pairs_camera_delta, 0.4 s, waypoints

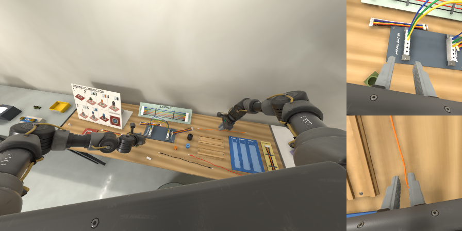R 367 99 904, -21 56 80, 12 -80 59, 15. L -207 133 790, 17 -5 98, 96 22 -16, 33. Base. Camera 830, 0 -59 -80

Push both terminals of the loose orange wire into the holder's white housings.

R: position x=-1 y=+18 z=+25 rotation rx=+0.1 ry=+0.6 rz=+0.7 | L: position x=+0 y=+0 z=+0 | base forward=+0 left=+0 turn_left=+0.0
